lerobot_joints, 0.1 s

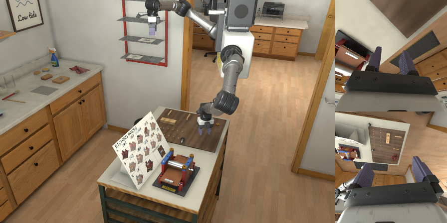R joints 122 21 -99 79 -62 98 -123, 544 -87 700, 0 0 -100, 0 -100 0, 94. L joints 42 76 -107 135 29 -60 4, 180 328 171, 1 0 -100, -97 -24 -1, 45. Torso joints 748. Base. Camera 345 1841 1195, 4 -86 -50, -100 -5 1
{"right_j1.pos": 121.8, "right_j2.pos": 21.3, "right_j3.pos": -99.3, "right_j4.pos": 79.1, "right_j5.pos": -61.5, "right_j6.pos": 98.3, "right_j7.pos": -122.6, "right_grip.pos": 100, "left_j1.pos": 41.7, "left_j2.pos": 75.6, "left_j3.pos": -107.4, "left_j4.pos": 135.2, "left_j5.pos": 28.5, "left_j6.pos": -60.2, "left_j7.pos": 3.5, "left_grip.pos": 48, "t1.pos": 747.8, "forward.pos": 0.0, "left.pos": 0.0, "turn_left.pos": 0.0}

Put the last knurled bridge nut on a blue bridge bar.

{"right_j1.pos": 121.7, "right_j2.pos": 21.3, "right_j3.pos": -99.3, "right_j4.pos": 79.1, "right_j5.pos": -61.5, "right_j6.pos": 98.2, "right_j7.pos": -122.6, "right_grip.pos": 100, "left_j1.pos": 36.1, "left_j2.pos": 67.3, "left_j3.pos": -105.8, "left_j4.pos": 136.9, "left_j5.pos": 23.2, "left_j6.pos": -67.8, "left_j7.pos": 20.3, "left_grip.pos": 48, "t1.pos": 747.7, "forward.pos": 0.1, "left.pos": 0.1, "turn_left.pos": 0.0}
